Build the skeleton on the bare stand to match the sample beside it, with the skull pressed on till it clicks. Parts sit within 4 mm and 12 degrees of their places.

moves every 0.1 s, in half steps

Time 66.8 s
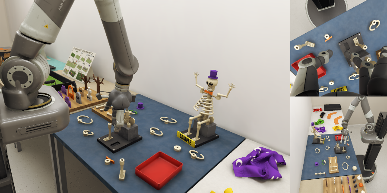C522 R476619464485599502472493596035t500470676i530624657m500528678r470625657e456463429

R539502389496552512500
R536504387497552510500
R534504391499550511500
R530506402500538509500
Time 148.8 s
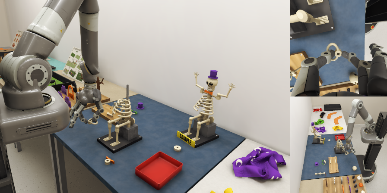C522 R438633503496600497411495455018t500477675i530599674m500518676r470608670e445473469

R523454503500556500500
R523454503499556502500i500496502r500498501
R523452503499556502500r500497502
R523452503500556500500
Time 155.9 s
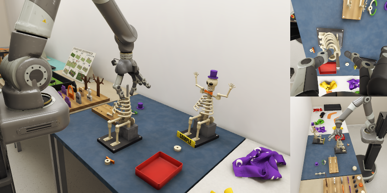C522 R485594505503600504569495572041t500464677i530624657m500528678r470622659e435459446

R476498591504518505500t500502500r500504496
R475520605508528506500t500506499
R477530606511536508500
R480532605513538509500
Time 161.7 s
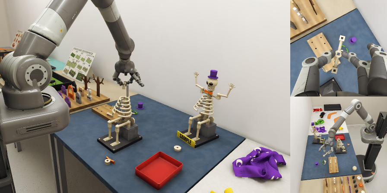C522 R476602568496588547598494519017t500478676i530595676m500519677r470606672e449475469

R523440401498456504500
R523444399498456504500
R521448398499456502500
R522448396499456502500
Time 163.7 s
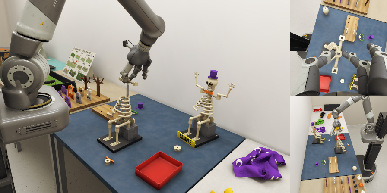C522 R487575502463588530557495582019t500478676i530594677m500520678r470602674e448459430

R500508500498500504500
R502510501
R502510501
R500508500
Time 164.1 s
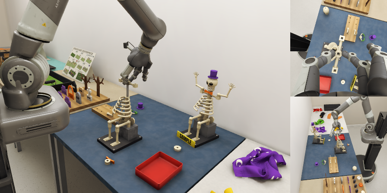C522 R487577502462588530557497582019t500478676i530594677m500520678r470602674e450460430

R499508497
R501510498
R500510500
R500506500
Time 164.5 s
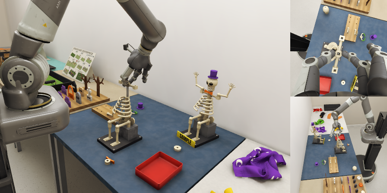C522 R487579502462588530557497582019t500478676i530594677m500520678r470602674e451461431

hold
hold
R500520500
R500540500
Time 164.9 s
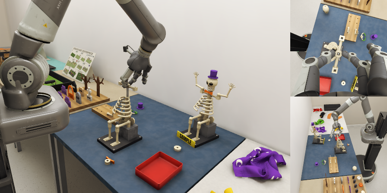C522 R487582502462588530557497582019t500478676i530594677m500520678r470602674e452461431

R502548501
R501548498i500501500m500488496
R500540500m500490496
R500528500t500507497m500489496
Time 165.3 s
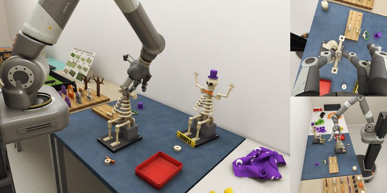C522 R487592502462588529557497582019t500477676i530595676m500519678r470602674e458465433

R501514498m500490496
hold
Rt500506498
hold
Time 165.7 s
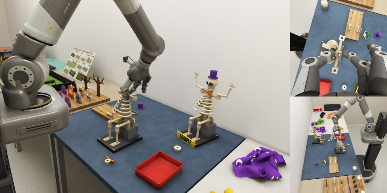C522 R487593502462588530557497582019t500478675i530595676m500520678r470602674e459465433

R500500500t500505499m500492498r500505497
Rt500502499m500497499r500502499
Rt500499500m500501500r500501500
Rt500498500m500502500r500499500
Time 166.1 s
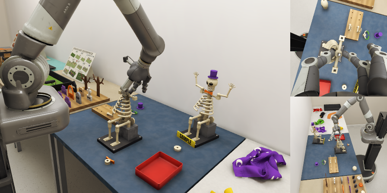C522 R487593502462588530557497582021t500476676i530595676m500521678r470602674e459465433

Rt500497500m500503500
Rt500496500m500504500
Rt500493500i500515492m500507500r500512493
Rt500495500i500519489r500516489
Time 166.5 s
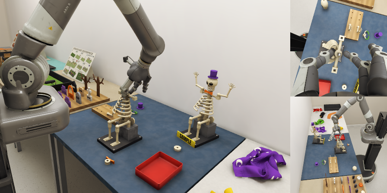C522 R487593502462588530557497582032t500471676i530602673m500526678r470608670e459465433

Ri500519489r500513491
Ri500516489
Rt500499500i500511491r500512490
Ri500507494r500510492
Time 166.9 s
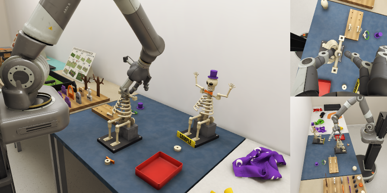C522 R487593502462588530557497582036t500469676i530620661m500529678r470619662e459465433

R497496501i500505496r500508493
R485484508498498499500
R469470511498494499500
R452452497498484499500
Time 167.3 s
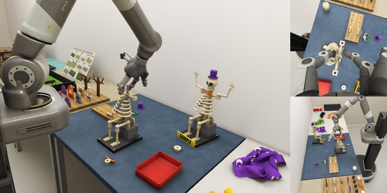C522 R482588503461588527554497584037t500469676i530625657m500529678r470624657e456463433

R443438474497470496500
R448436445498460495500
R457446420498452495500
R468472403497448494500
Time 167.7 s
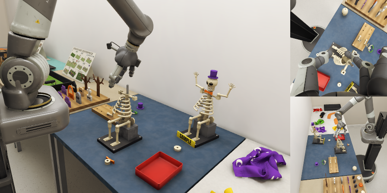C522 R471576489460591514524495597037t500469676i530625657m500529678r470625657e440456428

R479502396497446494500
R487534402498448495500
R495562411498448495500
R502580420498446495500
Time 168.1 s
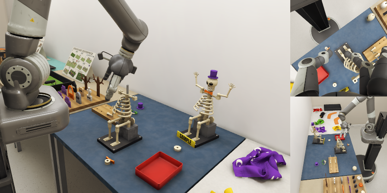C522 R469585468462593498484495599037t500469676i530625657m500529678r470625657e435455425

R504590429499448493500
R504596438500448491500
R504598446503448490500
R504602454505448491500
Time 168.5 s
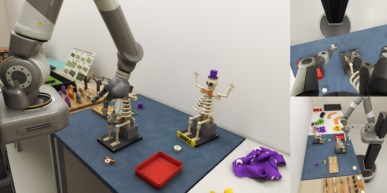C522 R470607454471595487447495585037t500469676i530625657m500529678r470625657e447459427

R505606462505448491500
R503608470506454494500
R501608478505464496500
R500598487503478495500
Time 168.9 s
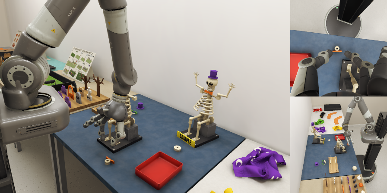C522 R470631448478596482423495564037t500469676i530625657m500529678r470625657e466469433

R499582493
R499560497
R501542498
R501522498
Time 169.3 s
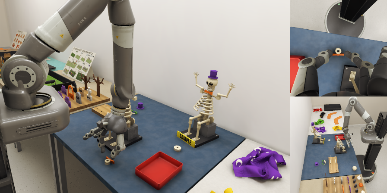C522 R471643447479596482422495563037t500469676i530625657m500529678r470625657e476479441

R500506500
hold
hold
R499514502502498501500
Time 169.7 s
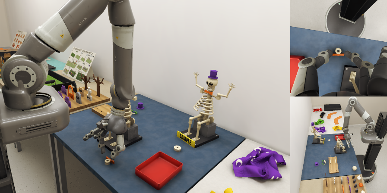C522 R471644448480596482422495563037t500469676i530625657m500529678r470625657e476480442

R496528503
R498534504503500499500
R499532502
R498524499
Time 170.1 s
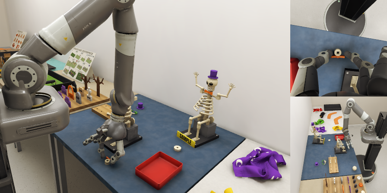C522 R470651448480597483422494562037t500469676i530625657m500529678r470625657e481486446

R500516500
R500508500
R500502500
hold
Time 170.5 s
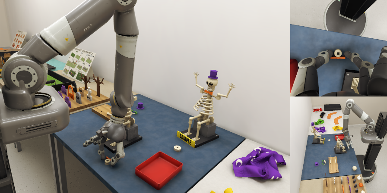C522 R470652448480597483422495562036t500469676i530625657m500529678r470625657e482487447

hold
Rt500508500m500491500
Rt500512500m500487500
Rt500512500
Rt500504499i500499501m500494498r500499501
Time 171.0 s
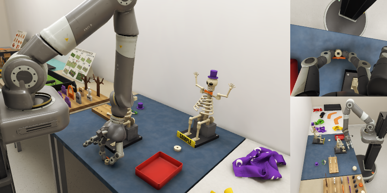C522 R470652448480597483422495562021t500476676i530625657m500521679r470625657e481487447

Rt500507497i500495504m500486494r500495504
Rt500513494i500493506m500478489r500493506
R500488500t500514494i500493506m500478490r500493506
R500464500t500509496i500492506m500486494r500492506
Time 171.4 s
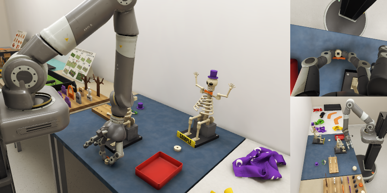C522 R470651448480597483422495562018t500477675i530619662m500518677r470619662e481487447

R500434500t500505498i500492506m500492497r500492506
R500408500499504502500t500506498i500492506m500491497r500492506
R502400501499518502500t500508498i500492505m500488496r500492505
R502410501499538502500t500510497i500492505m500486495r500493505
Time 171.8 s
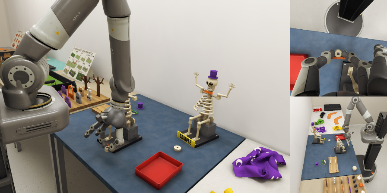C522 R470636448480597484424495565019t500477675i530611668m500519677r470611668e469472434

R504426502499552502500t500511496i500494504m500483494r500496503
R504440505499558502500t500513495i500493504m500481492r500496502
R503448506501558503500t500514494i500496502m500479491r500502499
R503450506502558501500t500514495i500498501
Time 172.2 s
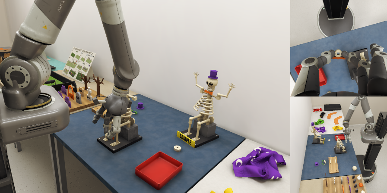C522 R471618449475597494459495591018t500477675i530601674m500519677r470602674e456462425

R505450507500558500500i500498501
R506450510499556502500
R506452514501556503500
R508454515502556501500
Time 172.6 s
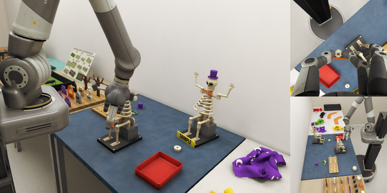C522 R472607452475597505503495600018t500478675i530599675m500519677r470606671e443457422

R508454518500556500500
R509456521499556502500
R511458526501556503500
R512462529502556501500
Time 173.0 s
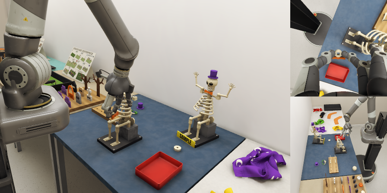C522 R474597457479597515545495589018t500478675i530599675m500519677r470606671e431454421

R512464529500556500500
R512464533500556500500
R512466536500556500500
R512468536502554501500
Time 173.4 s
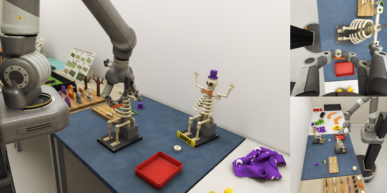C522 R477590464487597522576495565018t500478675i530599675m500519677r470606671e422452421

R511468538503554499500
R510470537501556498500
R508472540500556500500
R510472541500556500500
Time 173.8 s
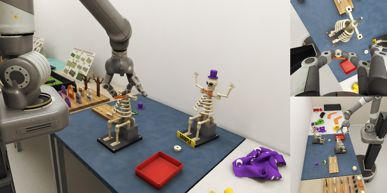C522 R480582473499597525597495522018t500478675i530599675m500519677r470606671e413452422

R510472541500556500500
R509472543503556499500
R508476545503556499500
R508478545500554500500
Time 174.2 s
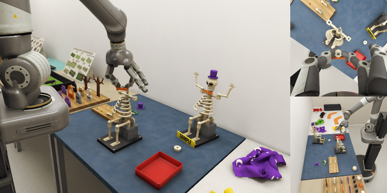C522 R482576483510597524598495479018t500478675i530599675m500519677r470606671e408452422

R508478545500552500500e493502512
R508478545500550500500e500502513
R507480547500548500500
R507486554501542498500
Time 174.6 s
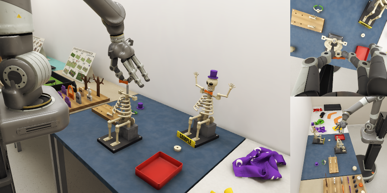C522 R484572493518597517582495443018t500478675i530599675m500519677r470607671e410452425

R511494560501536498500
R509510543502522501500
R504528518502508501500
R499526502
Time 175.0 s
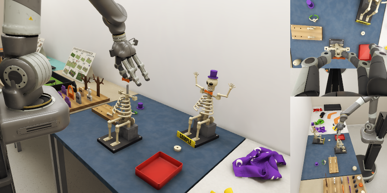C522 R486574502521597514571495430018t500478675i530599675m500519677r470607671e423453425

R498510499501500498500
hold
hold
Rt500513495i500499500m500481493r500501499
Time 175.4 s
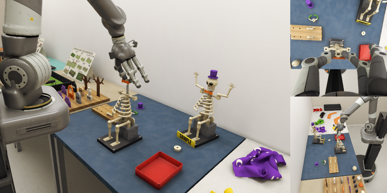C522 R486575502521597514571495430018t500478675i530599675m500519677r470607671e423453425

Rt500508497i500498500m500488496
R500502500t500505498i500498501m500492498
R498506499i500497501
R499508497502498501500i500497501
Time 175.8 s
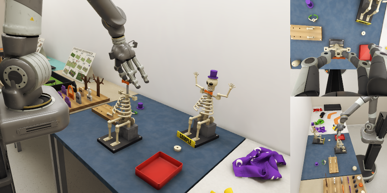C522 R486575502521597515571495429019t500477675i530597675m500520678r470603673e424453425

R501510498
R500510500
R499510502
R500508500
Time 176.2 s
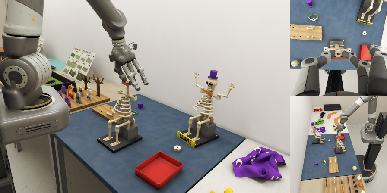C522 R486578502521597515571496430019t500477675i530594676m500520678r470603674e426453425

R500508500
R500508500
hold
hold
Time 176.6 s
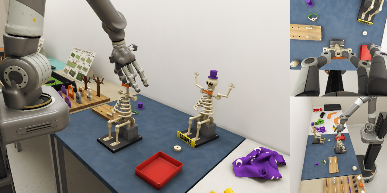C522 R486580502521597515571496430019t500477675i530594676m500520678r470603674e427453425

hold
R500514500
R500528500
R501536498
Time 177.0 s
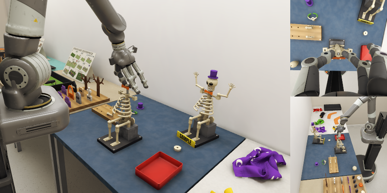C522 R486582502521597515571496430019t500477675i530594676m500520678r470603674e430454426

R499536497m500491497
R498528499t500507498m500490496
R500520500t500508497m500488495
Rt500507498m500490496
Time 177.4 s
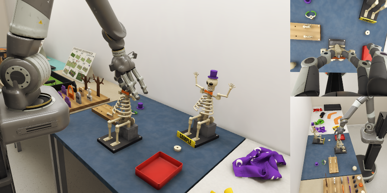C522 R486589502521597515571496430019t500477675i530594676m500519678r470603674e436455427

Rt500506498m500492497
hold
hold
Rt500503499m500496499r500503498
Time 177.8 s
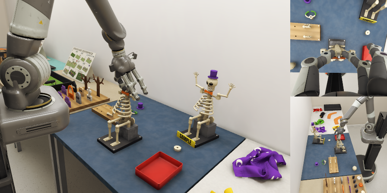C522 R486589502521597515571496430019t500477675i530594676m500519678r470603674e436455427

Rt500500501m500499500r500501500
Rt500498500m500501500
Rt500497500m500502500
Rt500496500m500504500r500501500
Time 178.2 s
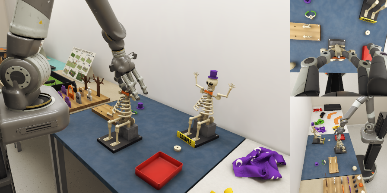C522 R486589502521597515571496430023t500475676i530594676m500521678r470603673e436455427

Rt500492500i500509496m500509500r500506496
Rt500489500i500519489m500513500r500512492
Ri500520489r500516488
Ri500518488r500514490
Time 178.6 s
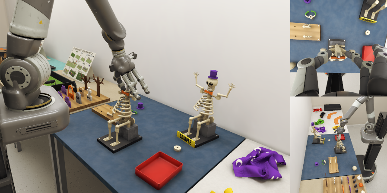C522 R486589502521597515571496430044t500466676i530610668m500533678r470612668e436455427

Ri500513490r500507495
Ri500506495r500505496
Rr500505495
Ri500505496r500505496
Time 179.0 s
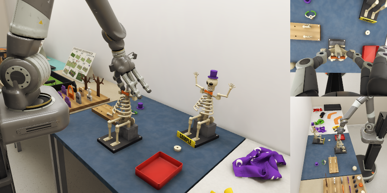C522 R486589502521597515571496430048t500463676i530621661m500535678r470620661e436455427

Ri500504496r500505496
R508492506497496501500
R522478519497492501500i500503497
R541472529499478502500i500505496e540510492
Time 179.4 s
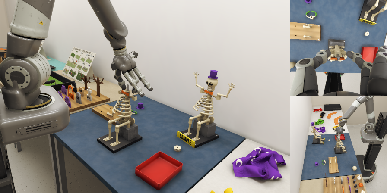C522 R487588503520597515573495432049t500463676i530621660m500535678r470624658e438456427

R560476528498460504500r500501499e568520484
R570488517496448503500i500503497e581528480
R567504506496444503500
R559516495496444503500
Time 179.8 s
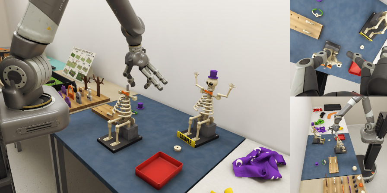C522 R502584508512598518593496464049t500463676i530625657m500535678r470625657e454461423

R555526486495444502500
R553530481496444500500
R550532479496444500500
R546534477496444500500e563550475
